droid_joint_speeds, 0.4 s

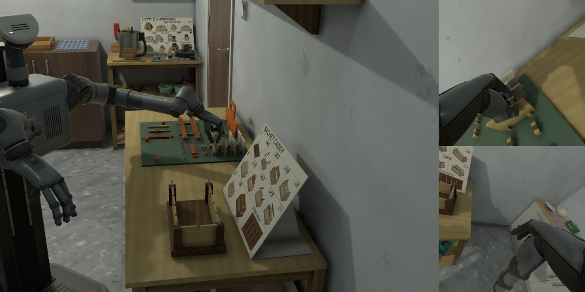R joints 25 65 5 124 62 -98 35, 534 -336 273, 0 0 -100, 100 0 0, 96, tips 17 -13 122, 29 106 123, 6 107 125, -18 107 121. L joints -32 64 26 111 41 -60 46, 423 631 75, 6 4 -100, -77 -63 -7, 3, tips 16 -37 125, 24 -57 125, 6 -57 125, -13 -40 67. Torso joints 541. Base. Camera 1363 -1011 879, -45 80 -40, 87 49 2

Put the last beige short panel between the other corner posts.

[0.00, 0.00, 0.01, 0.00, 0.00, 0.00, 0.00, 0.00, 0.000, 0.000, 0.000, 0.000, 0.000, 0.000, 0.000, 0.000, 0.000, 0.000, 0.000, 0.000, -0.02, 0.01, 0.05, 0.03, 0.03, -0.04, -0.01, 1.00, 0.003, -0.024, -0.011, -0.002, 0.009, -0.005, 0.000, 0.010, -0.005, 0.000, 0.001, -0.010, 0.000, 0.000, 0.000, 0.000]
